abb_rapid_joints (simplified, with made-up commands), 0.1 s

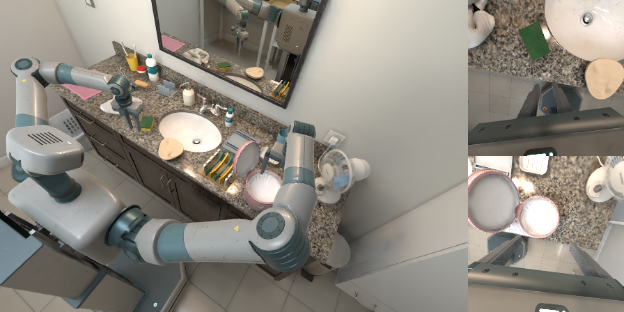R joints -15 129 14 96 127 -83 13, 509 -506 257, 0 -1 -100, 0 -100 1, 128. L joints 115 52 -107 123 105 -84 83, 495 263 106, 0 -1 -100, 26 -96 1, 33. Torso joints 621. Base. Camera -9 -498 984, 57 21 -80, 47 -87 10
T_ROB_R: MoveAbsJ [-15.1,129.3,14.4,95.5,127.3,-82.8,13.5], v10, fine, tool0;
T_ROB_R: g_MoveTo 128.0;
T_ROB_L: MoveAbsJ [115.1,51.8,-106.8,122.5,104.6,-84.5,83.1], v10, fine, tool0;
T_ROB_L: g_MoveTo 33.4;
Set_torso [620.8];
Set_base [0.0,0.0,0.0];

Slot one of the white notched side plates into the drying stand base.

T_ROB_R: MoveAbsJ [-15.0,129.0,14.3,95.4,127.3,-82.9,13.3], v400, fine, tool0;
T_ROB_L: MoveAbsJ [115.2,51.5,-106.7,122.6,104.7,-84.6,83.4], v400, fine, tool0;
Set_base [9.7,-43.3,-3.6];
